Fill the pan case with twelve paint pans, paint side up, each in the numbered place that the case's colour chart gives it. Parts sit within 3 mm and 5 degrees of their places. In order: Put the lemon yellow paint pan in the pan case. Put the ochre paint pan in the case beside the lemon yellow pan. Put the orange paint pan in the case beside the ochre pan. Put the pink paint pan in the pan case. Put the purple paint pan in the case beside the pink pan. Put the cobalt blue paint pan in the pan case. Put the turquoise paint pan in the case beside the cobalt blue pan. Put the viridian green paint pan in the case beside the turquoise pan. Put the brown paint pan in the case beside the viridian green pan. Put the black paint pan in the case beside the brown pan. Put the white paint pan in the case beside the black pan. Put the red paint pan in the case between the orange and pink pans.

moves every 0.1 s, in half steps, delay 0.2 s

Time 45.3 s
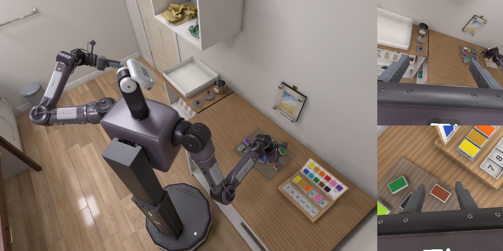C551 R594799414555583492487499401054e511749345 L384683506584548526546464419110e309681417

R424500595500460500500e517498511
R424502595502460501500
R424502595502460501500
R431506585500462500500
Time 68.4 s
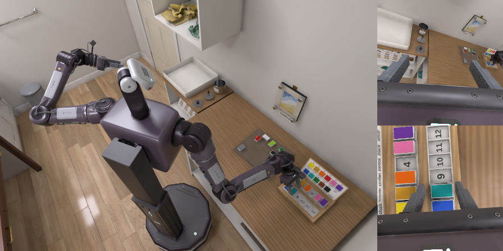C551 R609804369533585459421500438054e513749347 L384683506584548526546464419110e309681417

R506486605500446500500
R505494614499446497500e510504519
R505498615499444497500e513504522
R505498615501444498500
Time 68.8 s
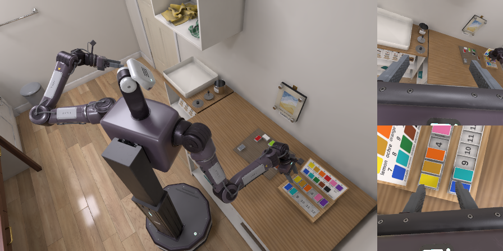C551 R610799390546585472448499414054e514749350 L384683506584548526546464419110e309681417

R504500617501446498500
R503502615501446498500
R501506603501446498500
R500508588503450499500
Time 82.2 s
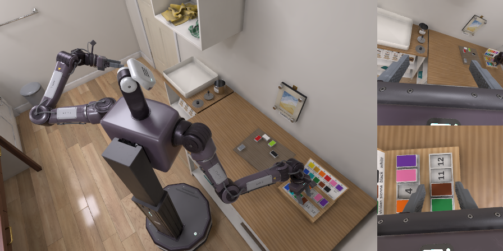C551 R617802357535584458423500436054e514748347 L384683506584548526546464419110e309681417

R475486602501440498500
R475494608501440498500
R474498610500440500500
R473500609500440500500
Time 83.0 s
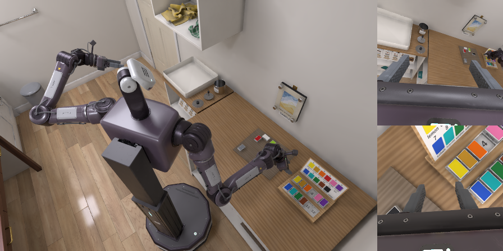C551 R606799403555583501503499400054e506751346 L384683506584548526546464419110e309681417

R472506601503440499500e514504520
R474510584500444500500e515504523
R481512559500458500500
R489514534502474501500
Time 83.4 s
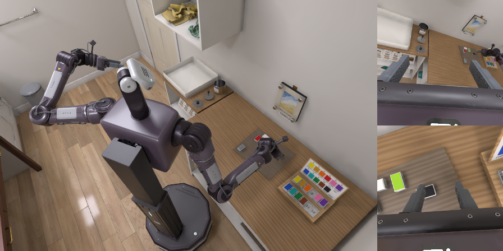C551 R599800426550583525546499411054e509752350 L384683506584548526546464419110e309681417

R494510515502488501500
hold
hold
hold
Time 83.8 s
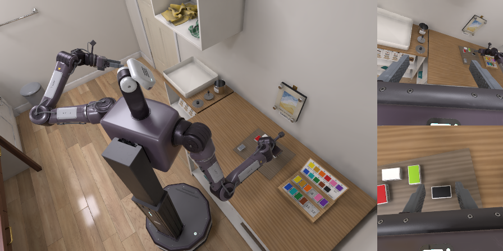C551 R597802431546583531556500417054e510752351 L384683506584548526546464419110e309681417

R501498498500500500500
R501504498
R501524498
R499544497
R499546497
R501536498500500500486e499502504
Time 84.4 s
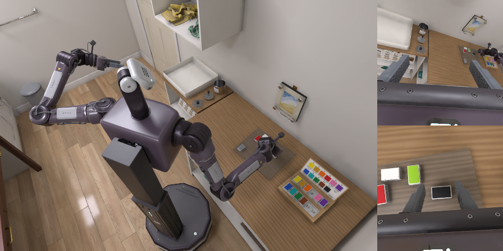C551 R597806431546583531556500417054e511751351 L384683506584548526546464419110e309681417

R501520498
R498508499
hold
hold
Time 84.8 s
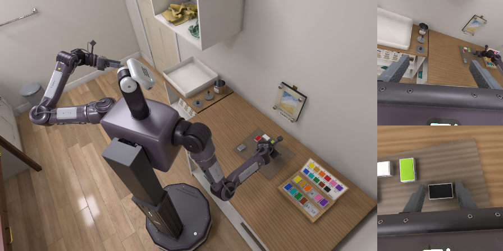C551 R598813431546583531556500417054e511751351 L384683506584548526546464419110e309681417

hold
R501498498
R501498498500500500495
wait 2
R499480497
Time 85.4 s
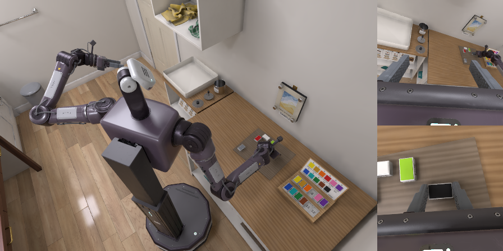C551 R598813431546583531556500417044e511751351 L384683506584548526546464419110e309681417

R500462496
R505454481500510500500
R513456460500524500500
R524464428500540500500e478504491
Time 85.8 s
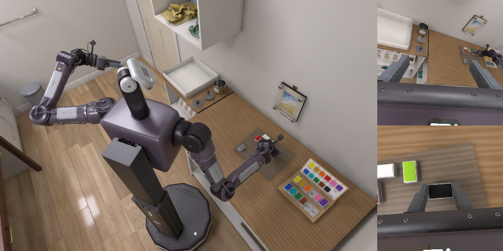C551 R598806429547583530554500416044e510751350 L384683506584548526546464419110e309681417

R535474398500556500500e473502487
R538486380500562500500e481498482
R541494372500564500500e490496481
R542498368500564500500e498494484
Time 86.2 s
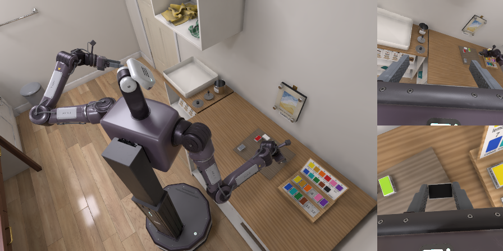C551 R605800409554583511519500402044e505752347 L384683506584548526546464419110e309681417

R540498370500562500500e504492489
R537498371498562499500e514492492
R535500372498564499500e521492495
R534502374498564499500
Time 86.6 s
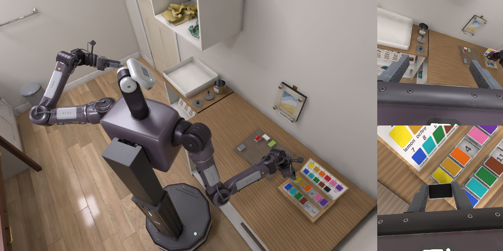C551 R613800381553583484472500404044e506751345 L384683506584548526546464419110e309681417

R534504380498562499500
R526508399500558500500
R518512419500552500500
R512516447498536499500
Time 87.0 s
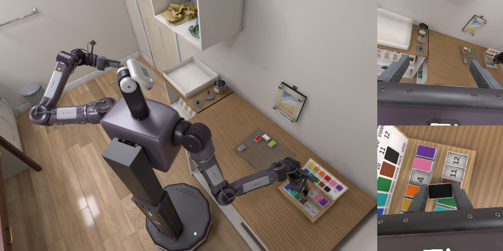C551 R620802355540583462431500427044e513748346 L384683506584548526546464419110e309681417

R506520468498522499500
R501522486501510498500
R500522494
R498520499500500500500
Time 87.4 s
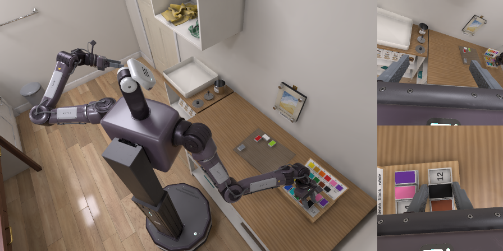C551 R622806347532583454418500443044e519747348 L384683506584548526546464419110e309681417

R498516499500500500510
R500508500
R500504500
hold
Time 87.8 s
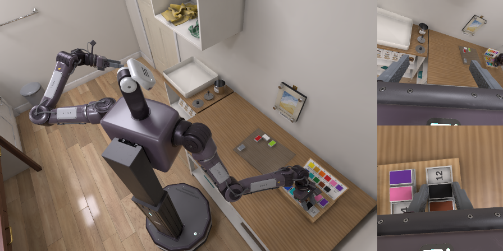C551 R622810347532583454418500443044e519747348 L384683506584548526546464419110e309681417

hold
hold
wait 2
R499482497
R497466501500498500500
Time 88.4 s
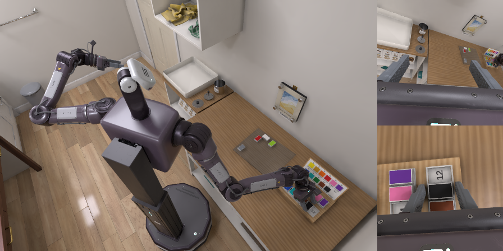C551 R622810347532583454418500443054e519747349 L384683506584548526546464419110e309681417

R494460515500492500500
R489460534500482500500
R483466566500470500500
R477474598500458500500
